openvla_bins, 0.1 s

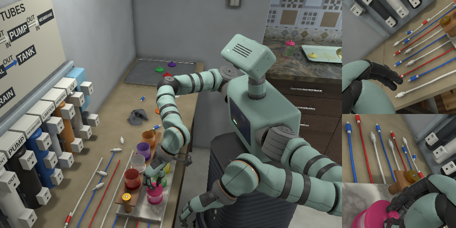R -60 255 972, -1 83 56, -87 27 -40, 5, tips 13 28 104, 20 46 105, 6 46 105. L 76 284 739, 0 81 59, 98 -12 17, 64, tips 13 -1 105, 20 -77 105, 5 -78 105. Base. Camera 1727, 0 -81 -59

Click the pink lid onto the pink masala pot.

128 129 130 128 128 128 0 128 128 128 128 128 128 128 128 128 128 128 128 128 128 128 204 128 128 128 128 128 128 128 128 128 128 128 128
